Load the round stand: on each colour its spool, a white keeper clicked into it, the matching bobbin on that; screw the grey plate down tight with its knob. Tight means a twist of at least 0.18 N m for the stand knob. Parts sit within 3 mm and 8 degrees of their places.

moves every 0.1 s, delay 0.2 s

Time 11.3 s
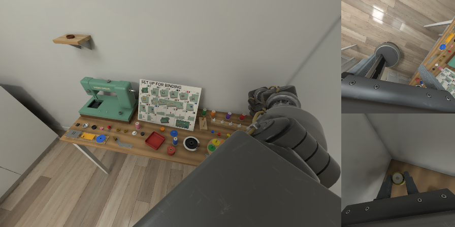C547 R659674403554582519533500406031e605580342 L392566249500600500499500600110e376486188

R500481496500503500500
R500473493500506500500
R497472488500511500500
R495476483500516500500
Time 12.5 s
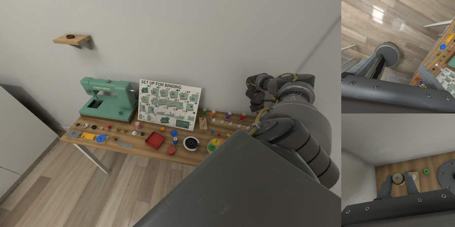C547 R649656386557582489481501402031e609568342 L392566249500600500499500600110e376486188

R479499487500512500500e493497507
R479499488500511501500e492492510
R479499488500511501500e491488511
R479499487499511500500e490489510
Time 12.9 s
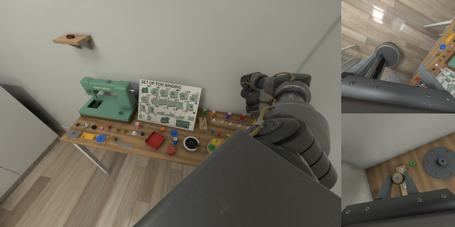C547 R640656380554582479462501407031e607568344 L392566249500600500499500600110e376486188

R478499486499511500500e490489510
R471499484500514500500e489488511
R461499480500518500500e487486511
R453499478499520500500e485489511
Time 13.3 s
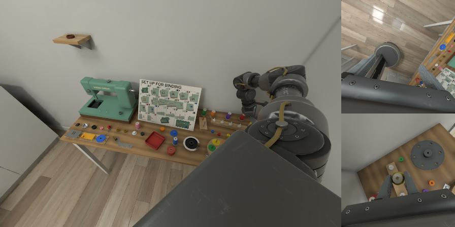C547 R631656374549582471448500414031e604564348 L392566249500600500499500600110e376486188

R449499476499520500500e485490512
R445499476499520500500e486492510
R444500477499519500500e487495508
R442502478499519501500e488499507
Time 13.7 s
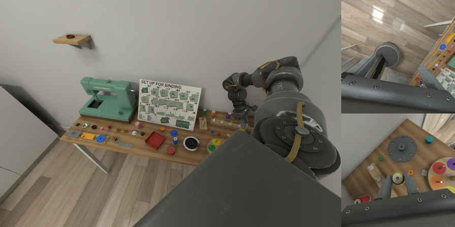C547 R612655366540582459427501431031e599559352 L392566249500600500499500600110e376486188

R442503480500518501500
R442505481500517501500
R445507482500516500500
R457509486499512500500
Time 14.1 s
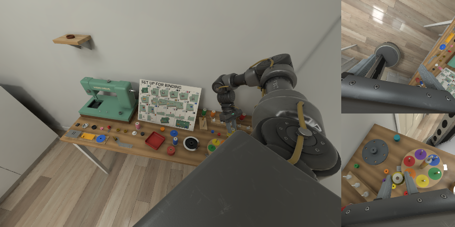C547 R588656357528582450412501452031e594558355 L392566249500600500499500600110e376486188

R470510491499508501500
R484508496500505501500
hold
hold
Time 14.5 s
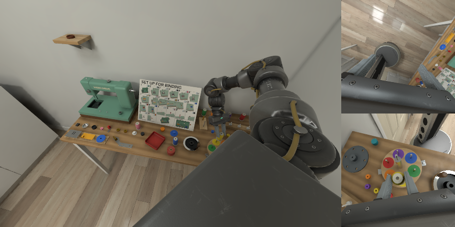C547 R573660352520582446406501466031e589561358 L392566249500600500499500600110e376486188

R500501499
hold
R499501500
R500502501
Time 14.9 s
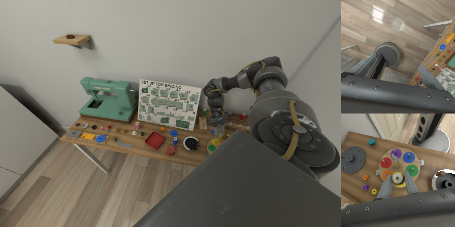C547 R572660352519582446405500468031e588561358 L392566249500600500499500600110e376486188

R500504501
R500506500
R500506500
R500506500
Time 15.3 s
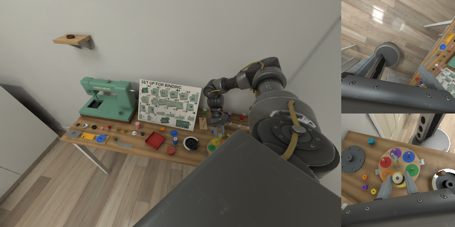C547 R572662352519582446405500467031e588562358 L392566249500600500499500600110e376486188

R500505500
R500505500
R500506500
R500506500
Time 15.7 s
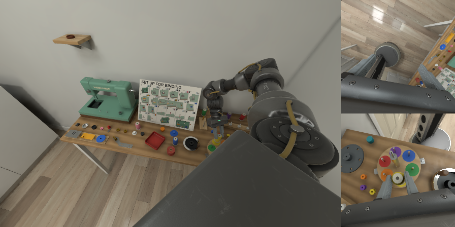C547 R572664352519582446405500467031e587563358 L392566249500600500499500600110e376486188

R500505499
R500505499
R500506500
R500506500
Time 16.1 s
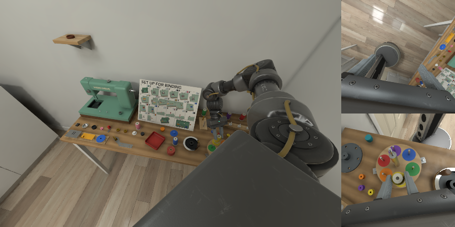C547 R572666352519582446405500467031e586564358 L392566249500600500499500600110e376486188

R500505500
R500505500
R500505500
hold
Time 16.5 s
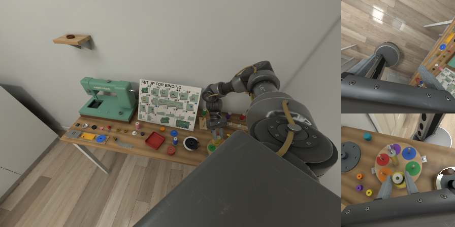C547 R572669352519582446405500467031e585566359 L392566249500600500499500600110e376486188

hold
R500500500500500500510
R500500500500500500509
hold
hold
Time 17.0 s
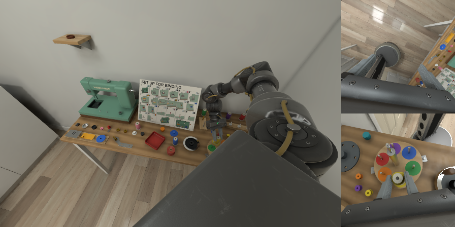C547 R572670352519582446405500467031e584567359 L392566249500600500499500600110e376486188

hold
R500496499e500494501
R500492499
R500486500
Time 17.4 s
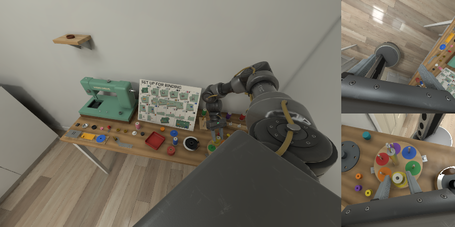C547 R572670352519582446405500467040e584567359 L392566249500600500499500600110e376486188

R501482500500500500508
R506480505502500501500
R514481512505500502500
R526486522510500504500
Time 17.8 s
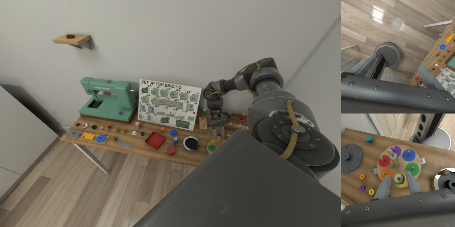C547 R572664352519582446406500467040e586563359 L392566249500600500499500600110e376486188

R536491532514500505500
R543496537517500506500
R545500539518500506500
R546502540518500506500
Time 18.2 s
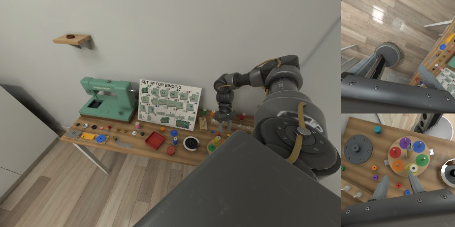C547 R584658363514590459405500468048e598558353 L392566249500600500499500600110e376486188

R546503541519500506500
R546504541519500506500
R545505541519500505500
R545506541519500506500
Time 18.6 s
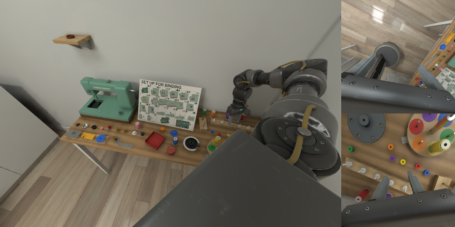C547 R602659379505598483405499468048e610556343 L392566249500600500499500600110e376486188

R545507541518500506500
R545508540518500506500
R542508538518499505500
R534508530515499504500
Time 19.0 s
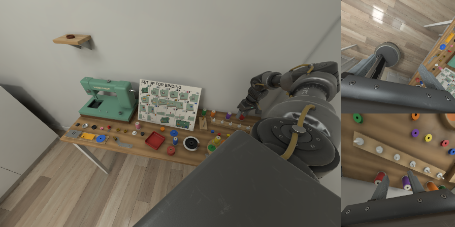C547 R620662395497600508405499468048e615556338 L392566249500600500499500600110e376486188

R523507521510500503500
R511505512506500502500
hold
hold
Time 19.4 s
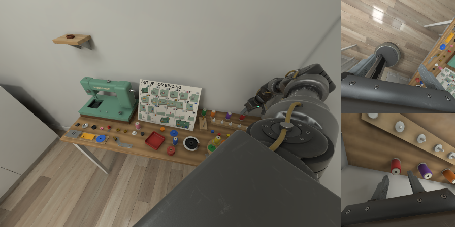C547 R633665406491596525405500468048e613560340 L392566249500600500499500600110e376486188

R500500499
hold
R500503500
R500508501
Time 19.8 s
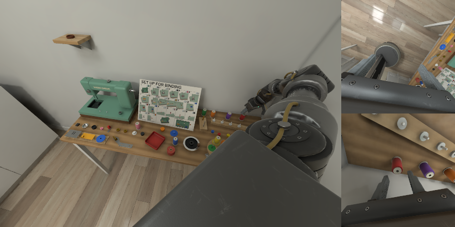C547 R633665406491596526405500467048e613561340 L392566249500600500499500600110e376486188

R500513500
R500518500
R499520500
R500516499
